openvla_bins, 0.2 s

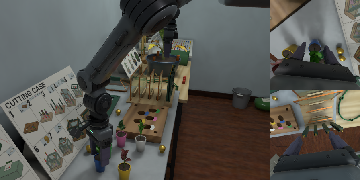R 175 -199 1276, -3 92 38, 23 -36 90, 94. L -120 226 811, -2 92 38, -59 -32 74, 62. Base. Camera 571, 3 -92 -38

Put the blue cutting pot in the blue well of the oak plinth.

128 128 128 128 128 128 255 128 128 128 128 128 128 100 128 128 128
